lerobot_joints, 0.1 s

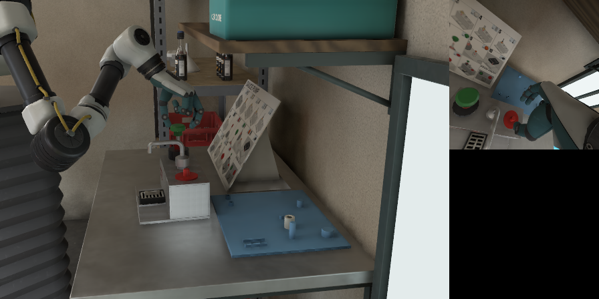R joints -5 35 139 5 -110 60, 342 -374 235, 0 0 -100, 69 -73 0, 45, tips 15 16 124, 24 77 125, 6 77 125, -10 40 66, -21 39 59. Torso joints 427. Base. Camera -421 -1267 517, 69 67 -29, 70 -72 0
{"j1.pos": -4.6, "j2.pos": 35.3, "j3.pos": 138.9, "j4.pos": 4.8, "j5.pos": -110.1, "j6.pos": 59.9, "grip.pos": 47, "thumb_x.pos": 15.1, "thumb_y.pos": 16.4, "thumb_z.pos": 123.8, "index_x.pos": 24.0, "index_y.pos": 76.8, "index_z.pos": 125.3, "middle_x.pos": 5.9, "middle_y.pos": 76.9, "middle_z.pos": 125.0, "ring_x.pos": -9.9, "ring_y.pos": 40.2, "ring_z.pos": 65.7, "little_x.pos": -21.2, "little_y.pos": 39.2, "little_z.pos": 59.4, "t1.pos": 426.6, "forward.pos": 0.0, "left.pos": 0.0, "turn_left.pos": 0.0}

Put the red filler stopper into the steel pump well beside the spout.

{"j1.pos": -4.3, "j2.pos": 34.5, "j3.pos": 138.9, "j4.pos": 4.3, "j5.pos": -110.3, "j6.pos": 59.3, "grip.pos": 47, "thumb_x.pos": 15.2, "thumb_y.pos": 16.3, "thumb_z.pos": 123.8, "index_x.pos": 23.9, "index_y.pos": 76.8, "index_z.pos": 125.3, "middle_x.pos": 5.8, "middle_y.pos": 77.0, "middle_z.pos": 125.0, "ring_x.pos": -10.0, "ring_y.pos": 40.2, "ring_z.pos": 65.1, "little_x.pos": -20.9, "little_y.pos": 39.9, "little_z.pos": 58.5, "t1.pos": 426.6, "forward.pos": -0.1, "left.pos": 0.0, "turn_left.pos": 0.0}
